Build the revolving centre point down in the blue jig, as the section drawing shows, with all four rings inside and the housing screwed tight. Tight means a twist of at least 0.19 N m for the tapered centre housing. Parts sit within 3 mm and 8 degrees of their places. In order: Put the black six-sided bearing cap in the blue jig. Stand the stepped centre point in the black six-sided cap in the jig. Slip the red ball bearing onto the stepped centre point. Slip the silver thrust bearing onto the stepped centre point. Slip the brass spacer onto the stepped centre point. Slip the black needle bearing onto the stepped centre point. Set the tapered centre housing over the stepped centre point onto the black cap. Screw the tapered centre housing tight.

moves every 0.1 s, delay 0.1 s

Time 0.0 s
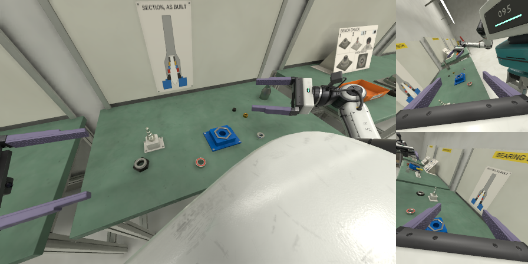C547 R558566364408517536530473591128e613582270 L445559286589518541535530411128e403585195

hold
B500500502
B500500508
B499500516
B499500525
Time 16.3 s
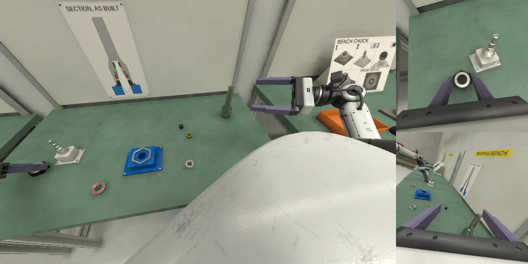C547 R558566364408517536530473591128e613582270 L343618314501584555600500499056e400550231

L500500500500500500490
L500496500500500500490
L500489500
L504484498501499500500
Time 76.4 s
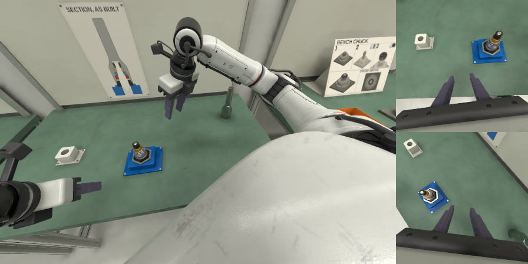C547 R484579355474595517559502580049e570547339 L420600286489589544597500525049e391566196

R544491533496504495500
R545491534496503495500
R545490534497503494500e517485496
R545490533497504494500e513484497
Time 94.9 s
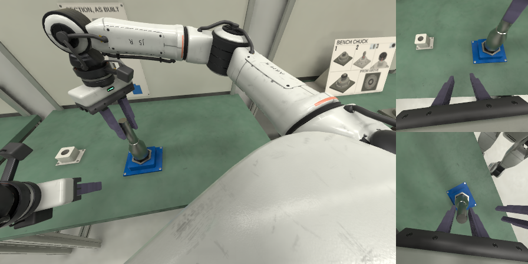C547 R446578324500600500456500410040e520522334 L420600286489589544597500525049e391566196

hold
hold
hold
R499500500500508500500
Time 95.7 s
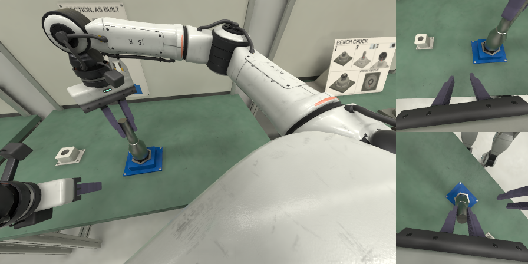C547 R446578324500600500418500442029e520520334 L420600286489589544597500525049e391566196

R500500500500553500500
R500500500500554500500
R500500500500554500500
R500500500500553500500
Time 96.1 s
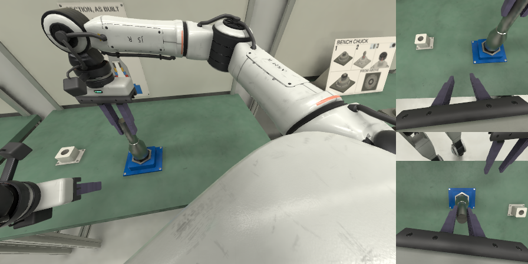C547 R446578324500600500402500519029e520519334 L420600286489589544597500525049e391566196

R500500500500553500500
R500500500500554500500
R500500500500554500500e502493499
R500500500500553500500
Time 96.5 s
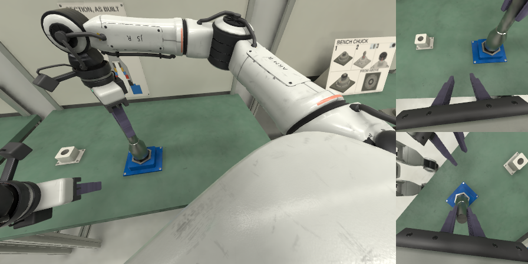C547 R446578324500600500446500584029e520517333 L420600286489589544597500525049e391566196

R500500500500553500500
R500500500500554500500
R500500500500554500500
R500500499500553500500
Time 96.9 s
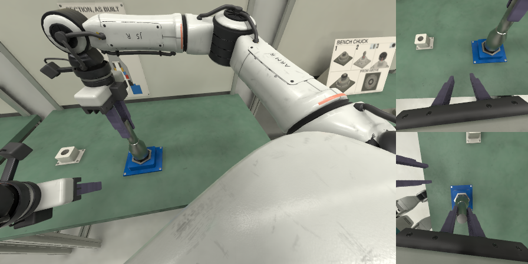C547 R446578324500600500523500597029e520515333 L420600286489589544597500525049e391566196

R500500499500553500500e501492498
R500500499500554500500
R500500499500554500500
R500500499500553500500
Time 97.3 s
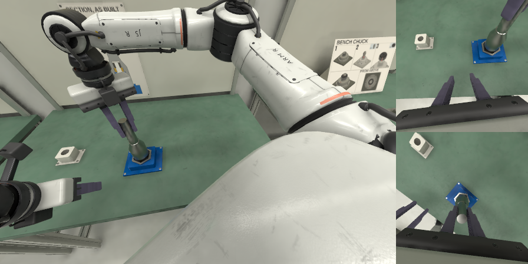C547 R446578324500600500586500550029e521512332 L420600286489589544597500525049e391566196

R500500499500553500500
R500500499500553500500
R500500499500553500500
R500500499500554500500e500490496
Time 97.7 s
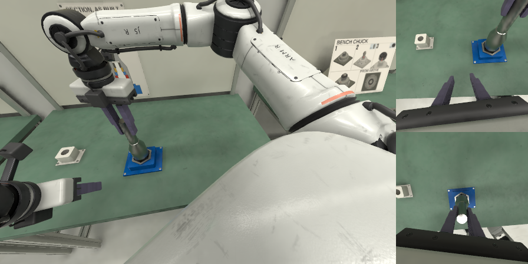C547 R446578324500600500596500473029e521510331 L420600286489589544597500525049e391566196

R500500499500554500500
R500500499500548500500
R500500499500539500500
R499500499500525500500
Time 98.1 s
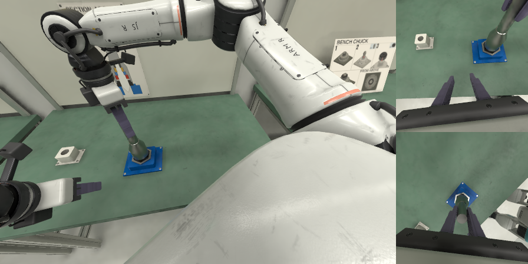C547 R446578324500600500555500417029e521506330 L420600286489589544597500525049e391566196

R499500499500511500500
hold
hold
R500500499499499501515
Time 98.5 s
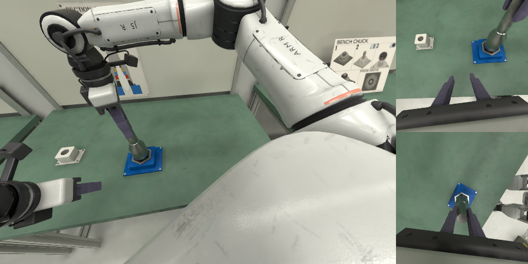C547 R446578324501600500546500411029e520506329 L420600286489589544597500525049e391566196

R500500499499499501510
R499500499500499500500
hold
R500500501500497500500
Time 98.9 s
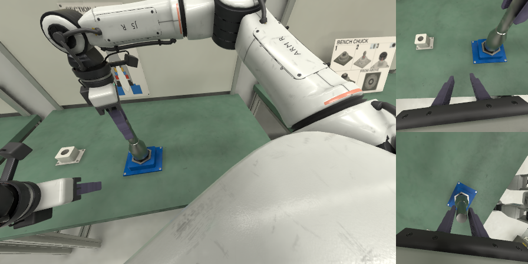C547 R446578323500600500547500412039e520506330 L420600286489589544597500525049e391566196

R501500501500485500500
R501500501500471500500
R500500500500459500500
R500500500500451500500
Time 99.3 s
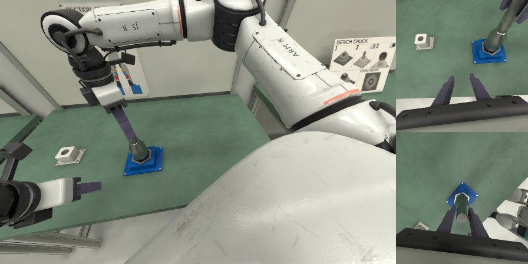C547 R446578324500600500577500437039e521508331 L420600286489589544597500525049e391566196

R500500500500447500500
R500500500500446500500
R500500500500446500500
R499500501500447500500
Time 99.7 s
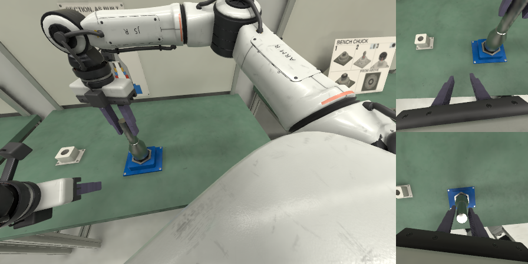C547 R446578324500600500599500512039e521511332 L420600286489589544597500525049e391566196

R500500500500447500500
R500500500500446500500
R500500500500446500500e501503501
R500501500500447500500
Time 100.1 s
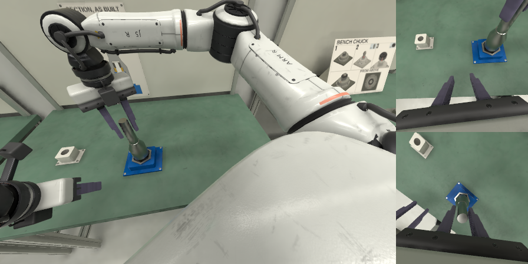C547 R446578324500600500560500580039e520514332 L420600286489589544597500525049e391566196

R500500500500447500500
R500500500500446500500
R500500500500446500500
R500500500500447500500
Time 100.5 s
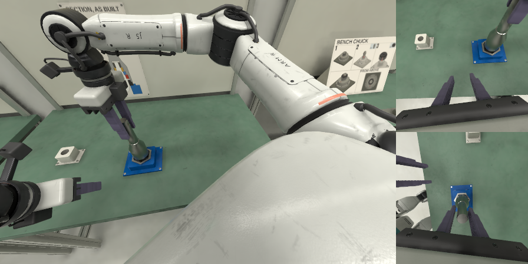C547 R446578324500600500484500599039e520516333 L420600286489589544597500525049e391566196

R500500500500447500500
R500500500500446500500
R500500500500446500500
R500500500500447500500e499501500
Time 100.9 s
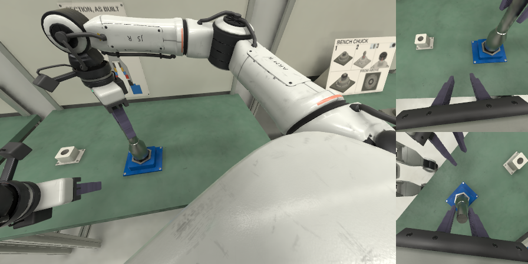C547 R446578324500600500417500556039e520518334 L420600286489589544597500525049e391566196

R500500500500447499500
R500500500500446499500
R500500500500446500500
R500500500500447500500
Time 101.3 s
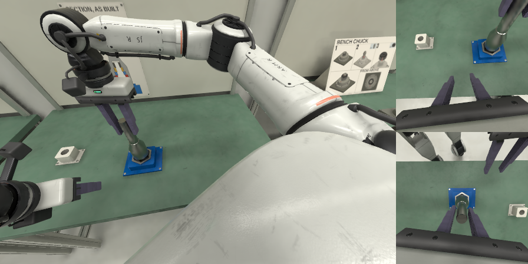C547 R446578324500600500402500479039e520519334 L420600286489589544597500525049e391566196

R500500500500447500500
R500501500500448500500
R500500500500456500500
R500500500500467500500
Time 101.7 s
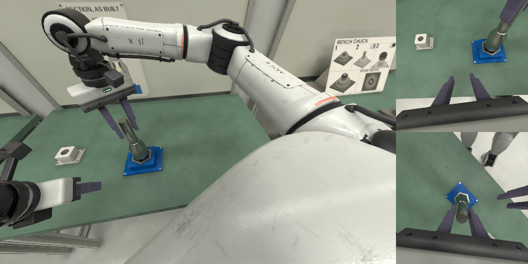C547 R446578324500600500442500418039e520521334 L420600286489589544597500525049e391566196

R500500500500482500500
hold
hold
R500500500500501500461
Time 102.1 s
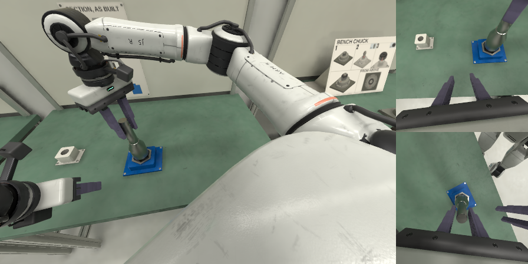C547 R446578324500600500456500410039e520522334 L420600286489589544597500525049e391566196

hold
hold
hold
hold
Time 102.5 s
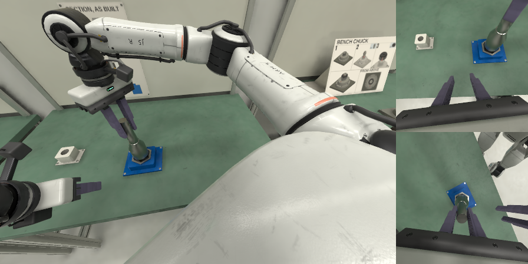C547 R446578324500600500455500410028e520522334 L420600286489589544597500525049e391566196

hold
hold
R500500500500508500500
R500500499500521500500
R500500500500535500500e499494499
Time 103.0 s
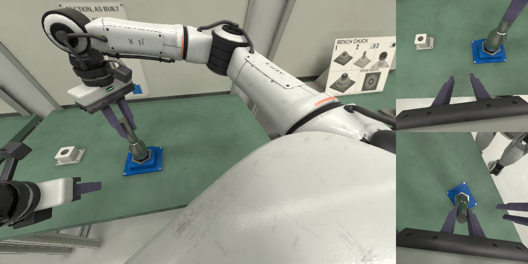C547 R446578324500600500443500418028e520521334 L420600286489589544597500525049e391566196

R500500500500546500500
R500500500500552500500
R500500500500553500500
R500500499500553500500
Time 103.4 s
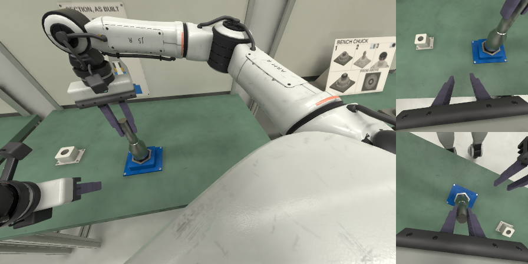C547 R446578324500600500402500478028e520519334 L420600286489589544597500525049e391566196

R500500500500554500500
R500500500500554500500
R500500500500554500500
R500500500500553500500
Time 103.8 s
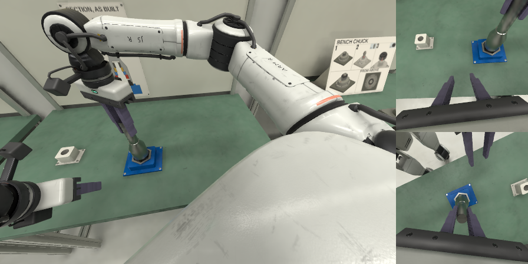C547 R446578324500600500417500556028e520518334 L420600286489589544597500525049e391566196

R500500500500553500500e501493499
R500500499500554500500
R500500499500554500500
R500500500500553500500
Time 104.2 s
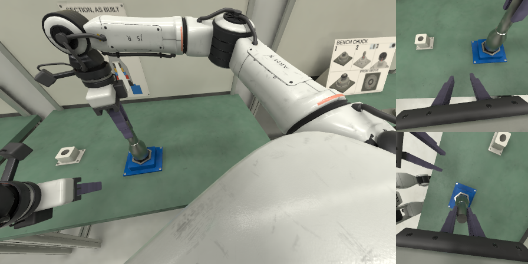C547 R446578324500600500483500599028e520516333 L420600286489589544597500525049e391566196

R500500500500553500500
R500500500500554500500
R500500499500554500500
R500500499500553500500e501492498
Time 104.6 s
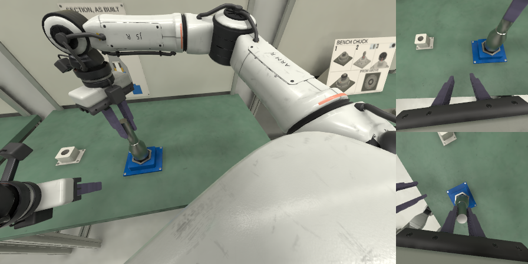C547 R446579324500600500560500580028e520515333 L420600286489589544597500525049e391566196

R500500499500553500500
R500500499500554500500
R500500499500554500500
R500500499500553500500
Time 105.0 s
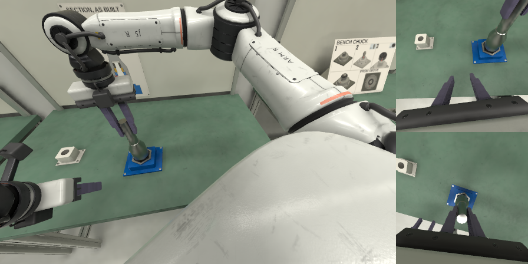C547 R446579324500600500599500512028e521511332 L420600286489589544597500525049e391566196

R500500499500553500500
R500500499500554500500e501492497
R500500500500553500500
R500500500500548500500
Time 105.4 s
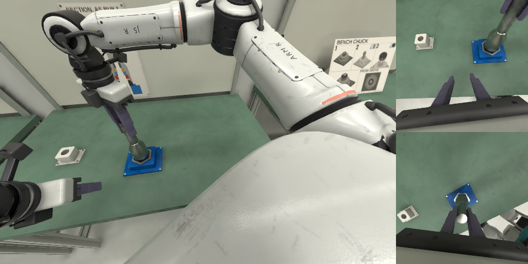C547 R446578324500600500578500437028e521508331 L420600286489589544597500525049e391566196

R500500499500539500500
R500500499500525500500
R500500499500511500500
hold
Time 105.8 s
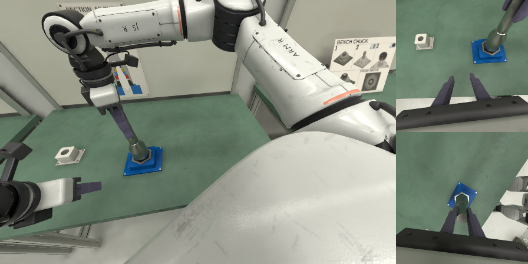C547 R446578324500600500547500412028e521507330 L420600286489589544597500525049e391566196

hold
R500500500500499500515
R500500500500499500511
hold
hold
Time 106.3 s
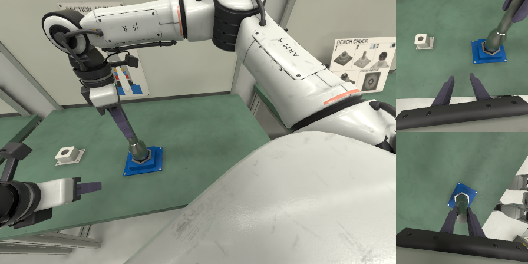C547 R446578324500600500547500412044e521507330 L420600286489589544597500525049e391566196

hold
hold
R500500500500497500500
R500500500500485500500
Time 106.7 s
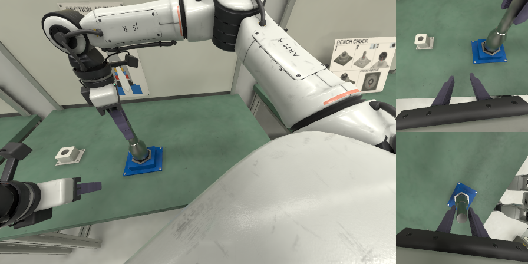C547 R446578324500600500548500412039e521507330 L420600286489589544597500525049e391566196

R500500500500472500500
R500500500500459500500
R500500500500451500500
R500500500500447500500
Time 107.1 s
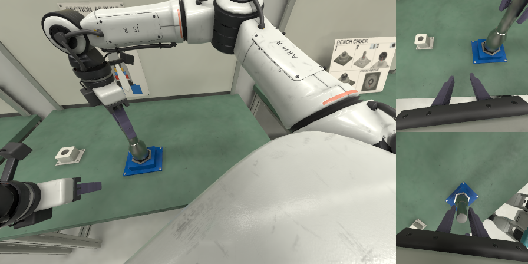C547 R446578324500600500583500444039e521509331 L420600286489589544597500525049e391566196

R500500500500446500500e501505502
R500500500500447500500
R500500500500447500500
R500500500500446500500
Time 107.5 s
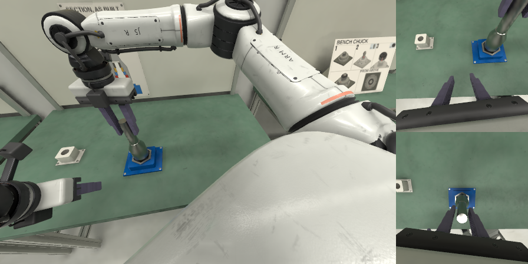C547 R446578323500600500598500521039e520512332 L420600286489589544597500525049e391566196

R500500501500446500500
R500500500500447500500
R500501500500447500500
R500500500500446500500
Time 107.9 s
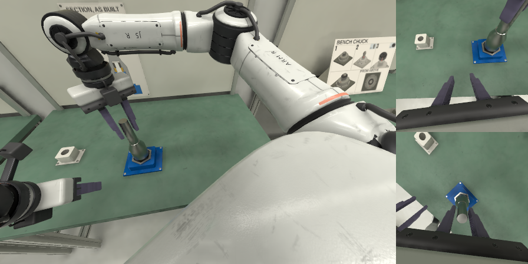C547 R446578324500600500552500585039e520515333 L420600286489589544597500525049e391566196

R500500500500446500500e501502501
R500500500500447500500
R500500500500447500500
R500500500499446500500
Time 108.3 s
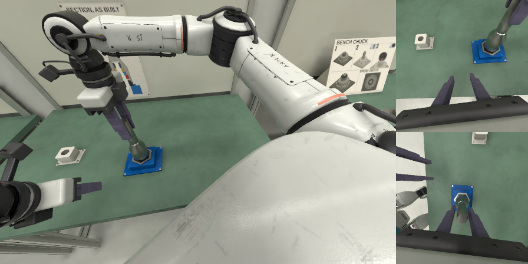C547 R446579324500600500474500597039e520517333 L420600286489589544597500525049e391566196

R500500500500446500500
R500500500500447500500
R500500500500447500500
R500500500500446500500
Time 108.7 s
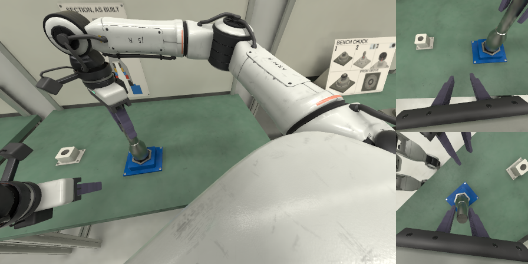C547 R446579324500600500412500548039e520519334 L420600286489589544597500525049e391566196

R500501500500446500500
R500500500500447500500
R500500500500447500500
R500500500500446500500e498499499
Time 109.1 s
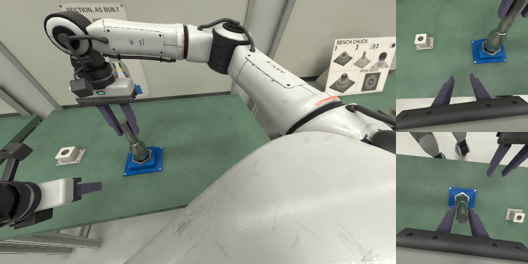C547 R446579324500600500405499470039e520521334 L420600286489589544597500525049e391566196

R500500500501448500500
R500500500501456500500
R500500500500467500500
R500500500500482500500
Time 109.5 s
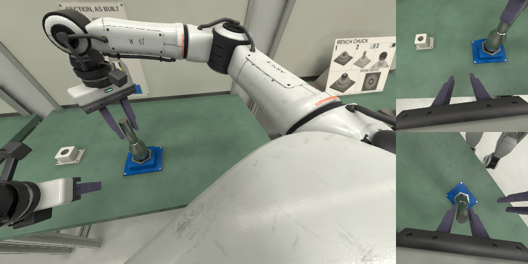C547 R446578324500600500447500415039e520521334 L420600286489589544597500525049e391566196

hold
R500500500
hold
R500500500500501499461
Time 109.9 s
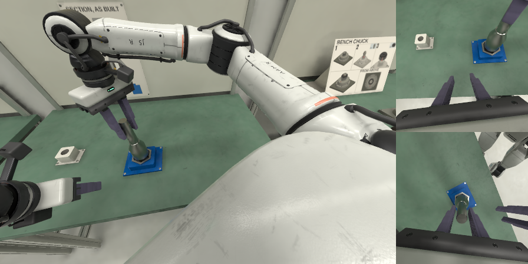C547 R446578324500600500456500410039e520521334 L420600286489589544597500525049e391566196

hold
R500500500500500500500
hold
hold
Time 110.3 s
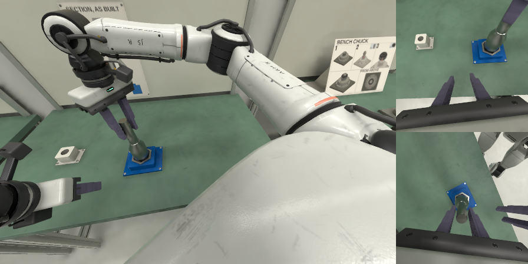C547 R446578324500600500456500410029e520521334 L420600286489589544597500525049e391566196

hold
R500500500500503500500
R500500500500515500500
R500500500500529500500
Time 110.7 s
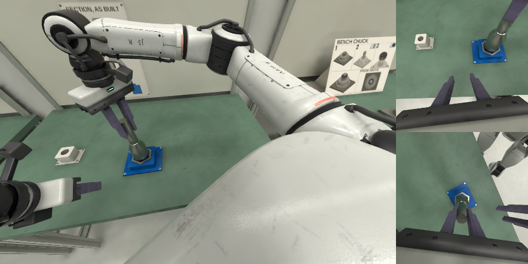C547 R446578324500600500447500415029e520521334 L420600286489589544597500525049e391566196

R500500500500542500500
R500500500500550500500
R500500500500554500500
R500500500500555500500
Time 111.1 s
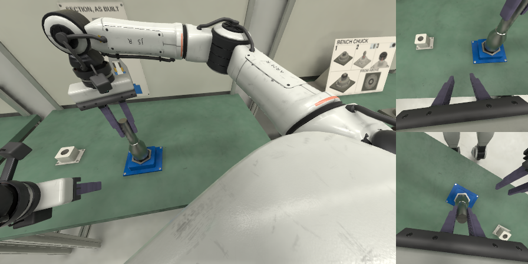C547 R446578324500600500405500470029e520520334 L420600286489589544597500525049e391566196

R500500500500555500500
R500500500500554500500
R500500500500554500500e501493499
R500500500500555500500
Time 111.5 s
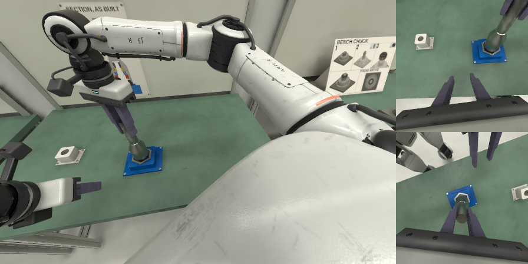C547 R446578324500600500413500549029e520518334 L420600286489589544597500525049e391566196

R500500500500555500500
R500500500500554500500
R500500500500554500500
R500500500500555500500
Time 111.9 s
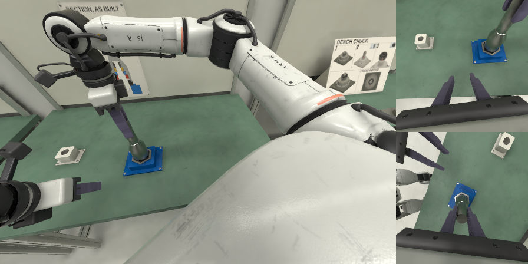C547 R446578324500600500477500597029e520517333 L420600286489589544597500525049e391566196

R500500500500555500500
R500500499500554500500
R500500499500554500500e500492498
R500500499500555500500
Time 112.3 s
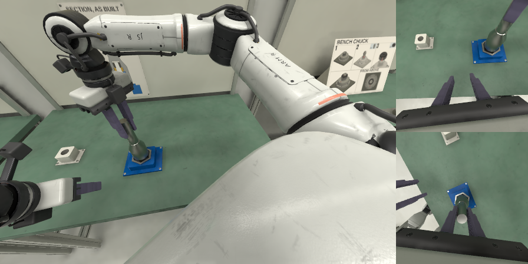C547 R446579324500600500556500583029e521514333 L420600286489589544597500525049e391566196

R500500499500555500500
R500500499500552500500
R500500499500544500500
R500500499500536500500
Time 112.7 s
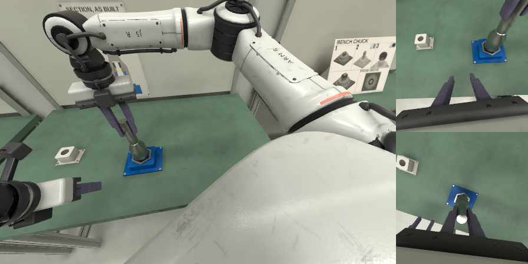C547 R446579324500600500598500522029e521512332 L420600286489589544597500525049e391566196

R500500499499532500500
R500500499499531500500
R500500499500531500500
R500500500500531500500
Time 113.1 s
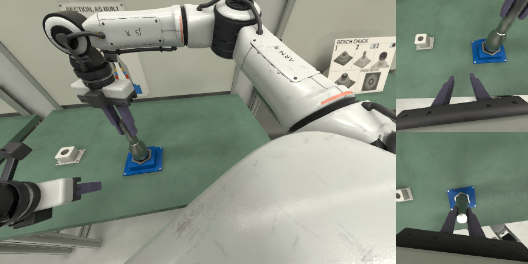C547 R446579323499600500597501475028e521511332 L420600286489589544597500525049e391566196

R500500501500530499500e499493497
R500500501500530499500
R501500501500531500500
R500500500500532500500
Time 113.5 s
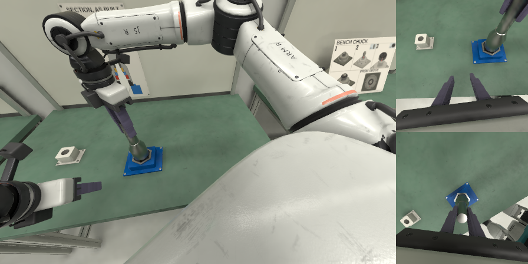C547 R446579324500600500576500436029e521508331 L420600286489589544597500525049e391566196

R500500500500531500500
R500500500500527500500
R500500500500517500500
hold
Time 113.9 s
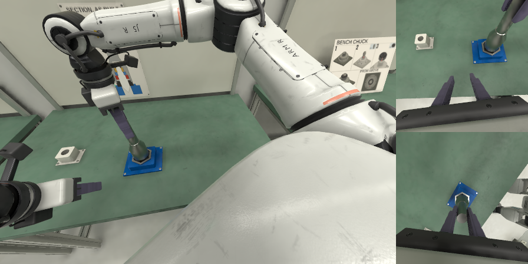C547 R446579324500600500548500412029e521507330 L420600286489589544597500525049e391566196

hold
R500500500500501500531
hold
hold
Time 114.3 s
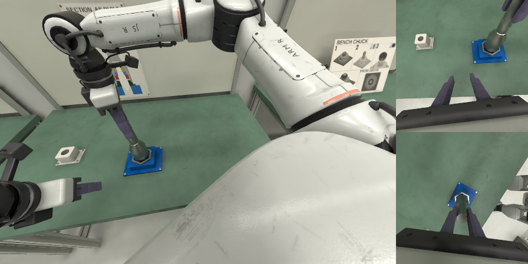C547 R446579324500600500547500412043e521507330 L420600286489589544597500525049e391566196

hold
hold
R500496500500498500500
R500489500500496500500
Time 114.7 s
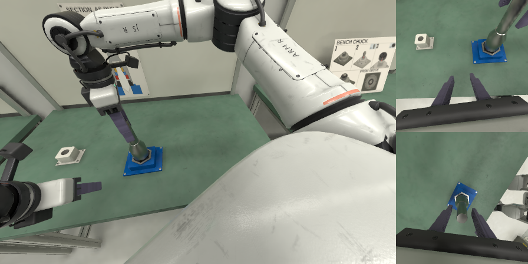C547 R446578324500600500548500412060e521507330 L420600286489589544597500525049e391566196

R500479500500493500500
R500468500500489500500
R501465501501487502500
R503470503503488504500
